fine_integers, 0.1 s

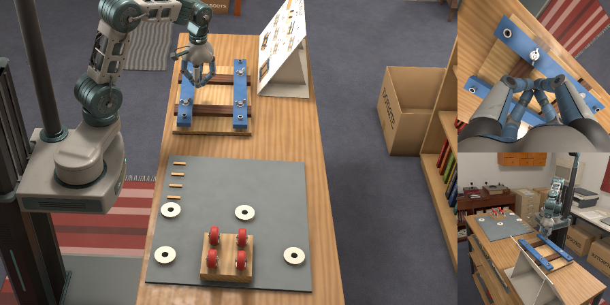R 386 404 126, -1 -1 -100, 7 100 -1, 7, tips 0 -13 157, 14 0 157, 0 13 157, -14 0 157. Base. Camera 514 -1280 1308, -1 75 -67, 100 3 2
38629,40382,12612,-1167,-31305,217,740,0,-1316,15742,1360,0,15688,0,1324,15741,-1395,0,15696,0,0,0

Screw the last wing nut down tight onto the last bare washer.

37097,46750,13214,2927,-31156,127,0,0,-979,15535,963,0,15502,0,806,15473,-882,0,15429,-5,0,2
